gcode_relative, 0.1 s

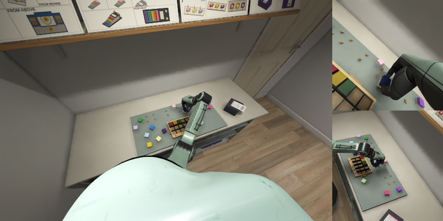R 532 -446 101, 1 -2 -100, 100 0 1, 13, tips 20 33 148, 21 79 150, 9 52 80, -13 49 72. Base. Camera 96 -35 826, 54 -28 -79, -46 -89 0

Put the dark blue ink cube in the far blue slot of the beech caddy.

G91 G1 X-14.2 Y12.5 Z-1.6 A0.0 B0.1 C-1.7 S0.0
M100 (middle) 0.0 0.0 -2.5
M100 (ring) 0.0 0.3 -1.9
